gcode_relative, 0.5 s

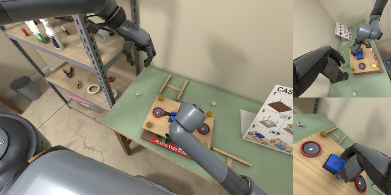R 454 -28 936, -1 -1 -100, 100 -5 -1, 41, tips 17 16 124, 26 74 124, 6 73 124, -14 42 57. L 469 179 1197, 0 0 -100, -34 94 0, 32, tips 17 -22 123, 26 -71 125, 6 -71 125, -13 -40 66. Base. Camera 119 26 1493, 57 20 -80, 34 -94 0

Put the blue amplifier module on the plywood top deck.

T1 G91 G1 X-3.4 Y2.2 Z-0.5 A-0.1 B0.1 C0.0 S25.9
T2 G91 G1 X0.0 Y0.0 Z0.0 A0.0 B0.0 C0.0 S32.2
